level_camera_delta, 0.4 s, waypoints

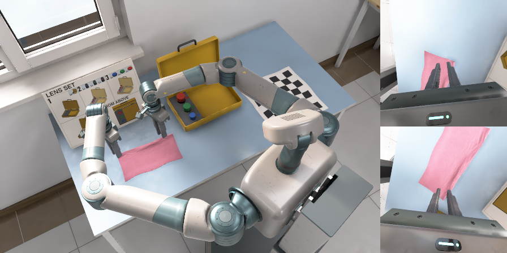R -169 1355 833, 11 98 -16, -70 19 68, 22. L -364 1350 731, 12 98 -17, -71 20 67, 22. Base. Camera 1432, -2 84 54, 100 3 0

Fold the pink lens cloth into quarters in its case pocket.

R473491467503439509500 L486483449502437509500 B500500500
